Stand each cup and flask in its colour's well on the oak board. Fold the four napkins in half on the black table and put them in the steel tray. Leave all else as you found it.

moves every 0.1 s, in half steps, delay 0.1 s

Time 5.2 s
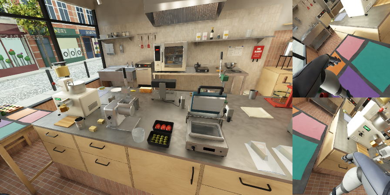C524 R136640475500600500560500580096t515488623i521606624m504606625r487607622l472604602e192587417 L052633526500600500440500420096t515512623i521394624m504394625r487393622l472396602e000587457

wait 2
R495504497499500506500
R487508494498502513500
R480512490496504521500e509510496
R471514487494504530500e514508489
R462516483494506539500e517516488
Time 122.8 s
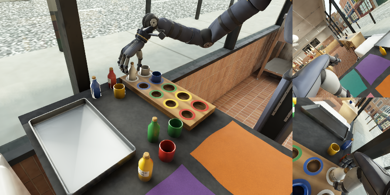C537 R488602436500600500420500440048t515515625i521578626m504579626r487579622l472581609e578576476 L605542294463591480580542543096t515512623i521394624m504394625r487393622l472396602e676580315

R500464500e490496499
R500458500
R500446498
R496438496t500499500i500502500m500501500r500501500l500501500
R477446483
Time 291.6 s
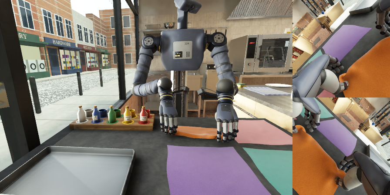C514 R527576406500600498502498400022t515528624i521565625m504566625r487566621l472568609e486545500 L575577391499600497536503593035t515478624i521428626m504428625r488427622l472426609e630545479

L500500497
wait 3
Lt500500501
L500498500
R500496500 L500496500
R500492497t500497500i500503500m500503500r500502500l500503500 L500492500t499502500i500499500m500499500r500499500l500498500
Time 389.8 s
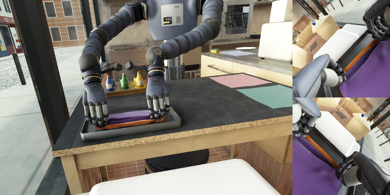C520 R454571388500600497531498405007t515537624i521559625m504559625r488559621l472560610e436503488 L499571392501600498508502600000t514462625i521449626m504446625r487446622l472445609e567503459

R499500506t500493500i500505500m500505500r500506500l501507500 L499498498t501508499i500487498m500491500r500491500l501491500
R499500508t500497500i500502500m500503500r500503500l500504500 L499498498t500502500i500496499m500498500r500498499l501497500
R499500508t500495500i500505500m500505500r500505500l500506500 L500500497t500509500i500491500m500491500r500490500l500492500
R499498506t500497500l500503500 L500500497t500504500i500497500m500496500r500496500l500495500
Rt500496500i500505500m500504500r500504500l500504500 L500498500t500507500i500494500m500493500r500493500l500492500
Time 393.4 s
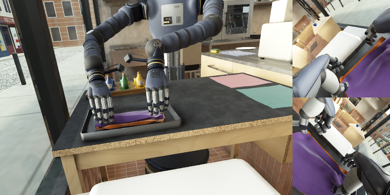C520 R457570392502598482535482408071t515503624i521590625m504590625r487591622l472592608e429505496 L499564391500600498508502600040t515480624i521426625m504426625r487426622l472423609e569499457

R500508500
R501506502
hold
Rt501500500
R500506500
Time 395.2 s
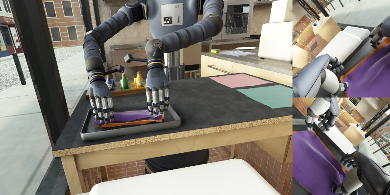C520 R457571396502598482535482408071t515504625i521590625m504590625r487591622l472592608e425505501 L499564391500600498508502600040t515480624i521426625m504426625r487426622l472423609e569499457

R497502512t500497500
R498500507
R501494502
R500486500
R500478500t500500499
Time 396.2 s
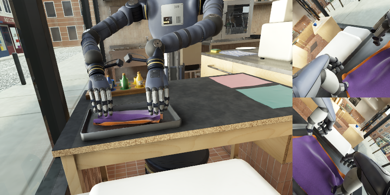C520 R456565398502598482535482408072t515503624i521590625m504590625r487591622l472592608e422503503 L499564391500600498508502600040t515480624i521426625m504426625r487426622l472423609e569499457

hold
R499496496497500500500
R500492490496500498500
R499490486494500499500
R499490481493500500500
R499494478494500499500
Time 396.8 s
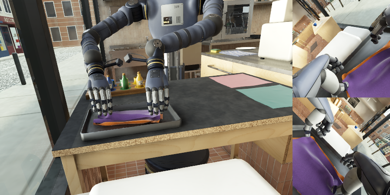C520 R456563396503598478535478409072t515503624i521590625m504590625r487591622l472592608e423503502 L499564391500600498508502600040t515480624i521426625m504426625r487426622l472423609e569499457

R500498480494500499500
R502500479494500499500
R502502479494500499500e511500485
R501500477492502499500e509498486
R502498479e512502489
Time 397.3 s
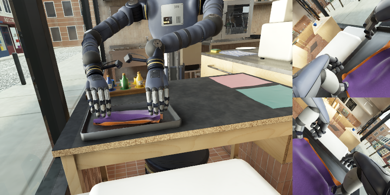C520 R456563389504596473534473410072t515503624i521590625m504590625r487591622l472592608e426504498 L499564391500600498508502600040t515480624i521426625m504426625r487426622l472423609e569499457

R504500485496500501500
R502504489497500500500
R501510494
R499516498
R500518500
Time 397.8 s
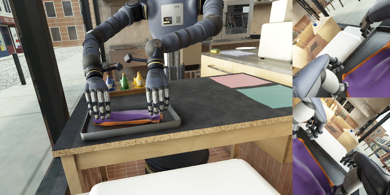C520 R457565386505595470534470411072t515503624i521590625m504590625r487591622l472592608e429505496 L499564391500600498508502600040t515480624i521426625m504426625r487426622l472423609e569499457

R500518500
R500516500
R500514500
R500510500
R500508500
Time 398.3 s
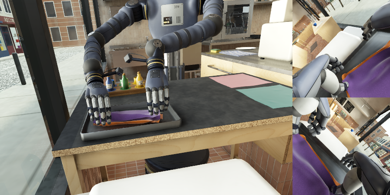C520 R456569386505595470534470411072t515503624i521590625m504590625r487591622l472592608e431507496 L499564391500600498508502600040t515480624i521426625m504426625r487426622l472423609e569499457

R500504497
R502500493
R505500489
R505500486
R505500484
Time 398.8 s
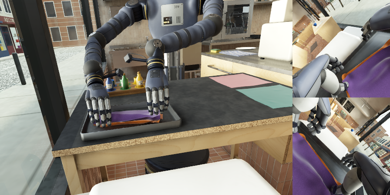C520 R457570384505595470534470411072t515503624i521590625m504590625r487591622l472592608e433508494 L499564391500600498508502600040t515480624i521426625m504426625r487426622l472423609e569499457

R504500485
R504500485t499501500
R504500485
R505500486
R503498490
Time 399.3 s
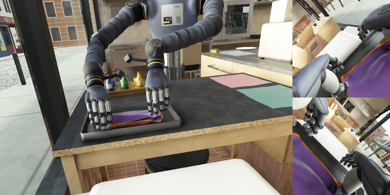C520 R458570380505595470534470411072t515503624i521590625m504590625r487591622l472592608e438508490 L499564391500600498508502600040t515480624i521426625m504426625r487426622l472423609e569499457

R502492493t500500501
R500488497
R500490500
hold
Rt501500499
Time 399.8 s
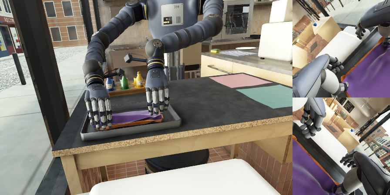C520 R459568379505595470534470411072t514503625i521590625m504590625r487591622l472592608e438507490 L499564391500600498508502600040t515480624i521426625m504426625r487426622l472423609e569499457

hold
hold
R500494503t500501500r500499500
R499486506503500500500t500503500i500498500m500497500r500497500l501498501
R499480508506500501500t500506501m500499500
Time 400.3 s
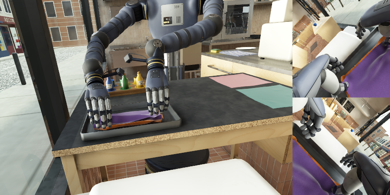C520 R459567379504596471534471410070t515504624i521590625m504590625r487590622l472592608e436506490 L499564391500600498508502600040t515480624i521426625m504426625r487426622l472423609e569499457

R497480510508500501500t500503500i500497500m500497500r500497500l500498501
R498486511508500501500t500504500m500499500l500498500
R498494514508500501500t500507500i500497500m500498500r500497500l500497500e487482499
R496498515508500501500t500501500i500499500m500499500l500498500
R496498515508500501500t500504500i500497500m500497500r500497500l499499499
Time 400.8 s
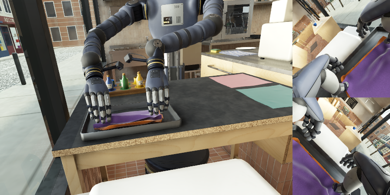C520 R458564383503598478534478408059t515512625i521586625m504587625r487585622l473584611e433502490 L499564391500600498508502600040t515480624i521426625m504426625r487426622l472423609e569499457

R499502518508498501500t499499500i500497500m500497500l499503499
R497502517508498501500t500503500i500498500m500499500r500497500l499501498
R497502517508500501500t500507500i500496500m500498500
R497500517508500501500t500499500i500499500m500499500r500497500
R497500517508500501500t500503500i500497500m500497500l500499499
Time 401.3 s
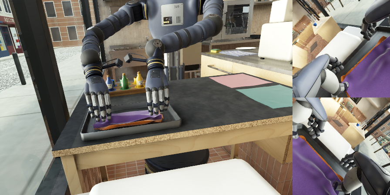C520 R457564388502599486535486407051t515516625i521581625m504584625r487581622l472584609e430500492 L499564391500600498508502600040t515480624i521426625m504426625r487426622l472423609e569499457

R497502517508500501500t500499500i500497500m500497500r500497500l500497500
R496502518508500501500t500501500i500499500m500499500
R496502518508500501500t500506499i500497499m500498499r500497500l500497500
R497500517508500501500t500500499i500499500m500499500
R498502514508500501500t500504500i500497500m500498500r500498500l500498500
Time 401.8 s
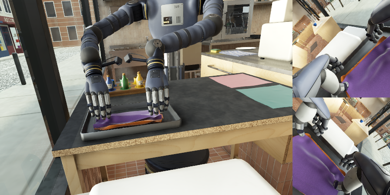C520 R456565393500600494535494406045t515519624i521578625m504580625r488577622l472579609e428499493 L499564391500600498508502600040t515480624i521426625m504426625r487426622l472423609e569499457

R498502511506500501500t500499500m500497500
R500502510504500499500t500502500i500499500m500499500
R499508506503500500500t500506500i500497500m500498500
R500516503t499500500i500499500m500499500
R500522500t500497500m500497500
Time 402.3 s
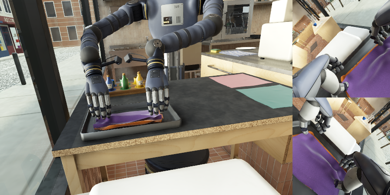C520 R455567395500600497535498406039t515522624i521575625m504578625r488577622l472578609e428499493 L499564391500600498508502600040t515480624i521426625m504426625r487426622l472423609e569499457

R500522500i500501500m500498500
R500520500
R500518500
R500514500
R500510500
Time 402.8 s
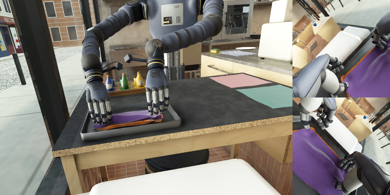C520 R455572395500600497535498406043t515518624i521576625m504576625r488576622l472578609e430502493 L499564391500600498508502600040t515480624i521426625m504426625r487426622l472423609e569499457

R500508500
R500506500
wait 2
R500506500
hold
Rt499501501
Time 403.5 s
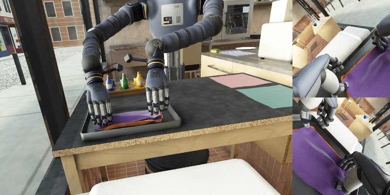C520 R455573395500600497535498406043t515517624i521576625m504576625r488576622l472578609e431502493 L499564391500600498508502600040t515480624i521426625m504426625r487426622l472423609e569499457

hold
Rt500499501i500502500m500503500r500502500l500502500
R500506503
R498506504t500496500i500504500m500504500r500504500l500504500
R498506507t500495500
R498506507502500499500t500494500i500503500m500502500r500503500
R498506507t500492499i500503500m500503500r500504500l500503500
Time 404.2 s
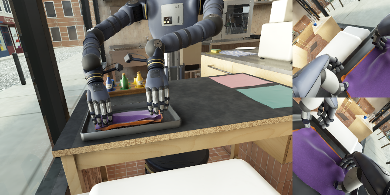C520 R455573396500600498535498406050t515515625i521580625m504580625r487580622l472583609e430502493 L499564391500600498508502600040t515480624i521426625m504426625r487426622l472423609e569499457

R498506507t500492499i500503500r500505500
R496506508t500491499i500504500m500503500r500506500l500504500
R498504507t501491500m500503500r500506500
R498504507t501491500i500505500m500504500r500506500l500503500
R498504507t501492500i500505500m500504500r500503500l500503500
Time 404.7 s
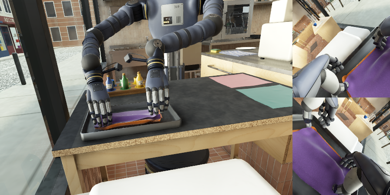C520 R454573397500600498535498406064t515505624i521585625m504585625r487589622l472588609e429502494 L499564391500600498508502600040t515480624i521426625m504426625r487426622l472423609e569499457

R498504507501500502500t500493500i500506500m500504500l501501500
R498504507t500493500i500507500m500505500r500502500l501503499
Rt500495500i500507500r500501500l500503499
R498504504m500503500r500501500
R498504504t500500501i500502500m500500501r500498500l500499501
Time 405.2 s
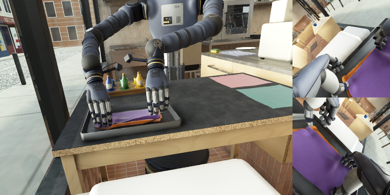C520 R454573398500600498535499406079t515498624i521593626m504590625r487591622l472593608e428502495 L499564391500600498508502600040t515480624i521426625m504426625r487426622l472423609e569499457

Rt500507501i500496500m500498500r500494500l500495501
Rt500512501i500493500m500496500l500495501
Rt500512500
Ri500496500
Rt500507500i500497500m500497500r500497500l500497500
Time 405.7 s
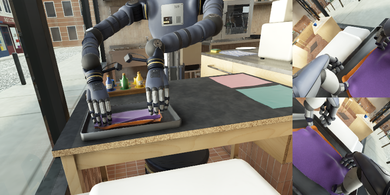C520 R454573398499600499535499406064t515508625i521586626m504587625r487586622l472587609e428502495 L499564391500600498508502600040t515480624i521426625m504426625r487426622l472423609e569499457

Rt500504500i500497500m500496500r500495500l500496500
Rt500502500r500495500l500496500
Rm500497500r500496500l500497500
Ri500499500r500497500l500497500
Rm500498500
R500504500t500501500r500498500l500498500
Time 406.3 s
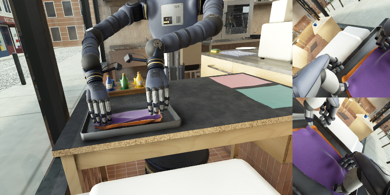C520 R454573398499600499535499406058t515509625i521583626m504582625r487579622l472580609e428502495 L499564391500600498508502600040t515480624i521426625m504426625r487426622l472423609e569499457

R500498500 L499494498
R501490502 L500486500
R498480501r500499500 L501480502
R500472500r500499500l500499500 L502478506t500501500i500499500m500499500r500499500l500499500
R501470502t500493500i500508500m500510500r500512500l501511500 L503478515
R501472502t500496500i500504500m500506500r500511500l500511500 L507480522500498500500t500502500i500498500m500498500r500498500l500498500
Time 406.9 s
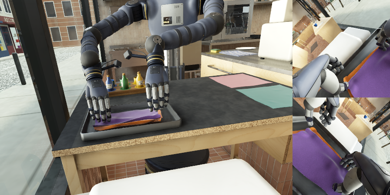C520 R454568398500600498535499406058t515510625i521583626m504582625r487578622l472580609e426500496 L499559392500600498508502600041t515481624i521425625m504425626r487425622l472422609e572497456

R500470500i500503500m500504500l501506499e490482500 L508482529498496501500m500499500
R500466500499500498500t500503500i500497500m500496500r500498500l500498500e487480502 L508482534497496500500t500502500i500498500m500498500r500498500l500498500
R500460500496500498500t500502500i500499500m500499500r500497500 L510482537
R501458502t501507500i500497500m500498500r500495500l500496500 L509482536499498498500t500502500r500498500e522492493
R502460499497500500500t500503500i500496500m500496500l500497500 L507486530500496500500i500499500e516492495
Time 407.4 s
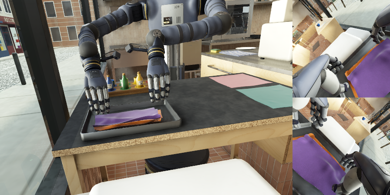C520 R454559399500600497535497406063t515508625i521586626m504586625r487585622l472587609e422495497 L501554401501600496505504600045t515483624i521423625m504423626r487423622l472420610e579497454

R500468500497500500500t500503500i500496500m500495500r500496500l500497500 L508488524500496500500m500499500l500499500
R500478500499500498500t500498500i500501500m500499500r500498500 L506492518
R502484499499500498500t500504500i500499500m500500499 L501494512
Rt500501500i500497500m500498500 L502498506500500500500
Rt500502500i500498500m500498500
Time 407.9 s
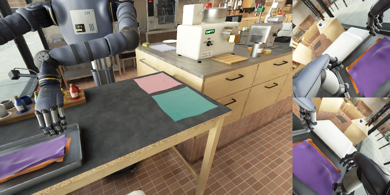C531 R374578323503600495560495420055t515512625i521583626m504582625r487581622l473583609e314519409 L418577344502600496474505596047t515484624i521422625m504422626r487422622l472419610e481522412

Rt500506499i500496500m500496500 L500500500
Rt500502500i500499500m499500500
Rt500499500m500501500
Rm500501500
B500500503
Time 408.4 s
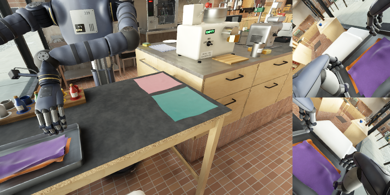C531 R374578323503600496560495420051t515514625i521580626m504581625r487581622l473583609e314519409 L418577344502600496474505596047t515484624i521422625m504422626r487422622l472419610e481522412

B500500514
B500500529
R504498501 L506500500 B500500542
R506498500 B500500553
R506498500 B500500563
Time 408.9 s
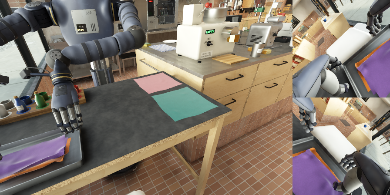C531 R396578319503600496569495428052t515513625i521580626m504581625r487581622l473583609e326519397 L437577346503600496462505593047t515484624i521422625m504422626r487422622l472419610e491522421

L503500501 B500500569
B500500571
B500500570
B500500567
B500500560
